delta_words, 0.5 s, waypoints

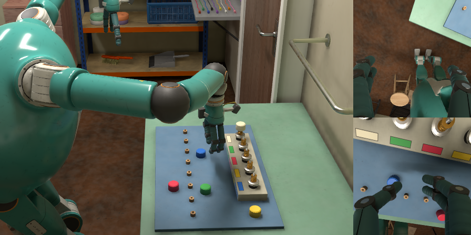R 107 797 1260, 0 100 1, 28 1 -96, 36, tips 0 -27 146, 12 26 146, -12 26 147. L -224 567 1618, 0 100 0, 33 0 -94, 126, tips 0 75 145, 12 -74 147, -12 -74 147. Base. Camera 880, 0 49 87, 100 0 0

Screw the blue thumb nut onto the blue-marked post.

R left 32 down 28 away 45 ccw 17 close 1t500500500i500499500m500500500
